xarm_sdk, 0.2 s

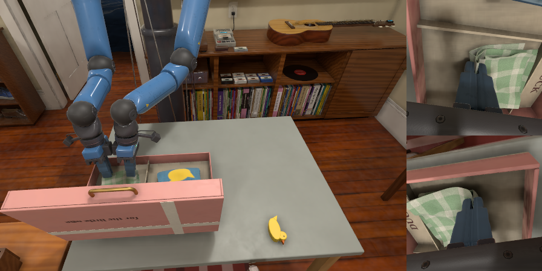R 552 -148 45, 20 8 -98, -98 -1 -20, 2. L 551 -68 45, 21 -9 -97, 98 1 21, 3. Base. Camera 1055 170 662, -74 1 -68, 4 100 -2
right.set_servo_cartesian([551.5, -148.1, 44.7, -168.2, 4.6, -88.4])
right.set_gripper_position(21)
left.set_servo_cartesian([551.2, -67.7, 44.9, 168.0, 5.4, 89.5])
left.set_gripper_position(31)
base.move(0.0, 0.0, 0.0)

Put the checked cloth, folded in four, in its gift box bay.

right.set_servo_cartesian([543.3, -148.4, 40.5, -168.6, 4.8, -88.4])
right.set_gripper_position(0)
left.set_servo_cartesian([543.2, -67.5, 40.7, 168.7, 5.7, 89.6])
left.set_gripper_position(1)
